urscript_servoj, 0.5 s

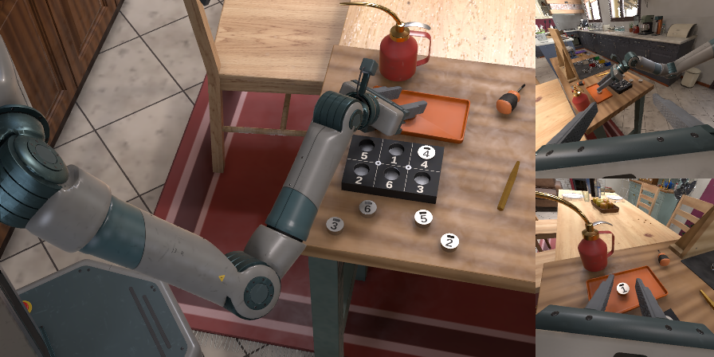R joints 36 21 -28 97 -154 64 12, 800 -164 57, 77 28 -57, 34 -94 0, 50. L joints 40 41 -19 113 -80 74 -26, 576 131 242, 17 -89 -43, -97 -23 8, 128. Torso joints 715. Camera 97 -1132 1393, 22 56 -80, 89 -46 -7
servoj([0.6268, 0.3729, -0.4871, 1.6918, -2.6943, 1.1157, 0.2156]) # right
rq_move(155) # right
servoj([0.7008, 0.7216, -0.3386, 1.9736, -1.3933, 1.2963, -0.4573]) # left
rq_move(0) # left
set_torso([0.715])

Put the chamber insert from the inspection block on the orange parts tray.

servoj([0.6469, 0.4521, -0.4393, 1.9448, -2.6297, 1.3399, 0.2967]) # right
